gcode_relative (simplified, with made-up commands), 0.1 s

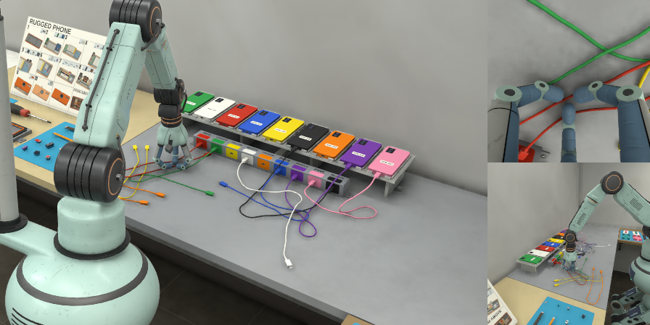R 444 130 -1, -1 0 -100, 2 100 0, 15, tips 0 -16 132, 13 8 130, -13 8 132. Base. Camera -874 -842 1019, 74 41 -53, 48 -87 0

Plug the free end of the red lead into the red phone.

G91 G1 X0.0 Y0.0 Z0.0 A0.0 B0.0 C0.0 S11.2
M100 (thumb) 0.0 2.6 -0.1
M100 (index) 1.4 1.0 0.1
M100 (middle) 2.0 -1.2 -0.1
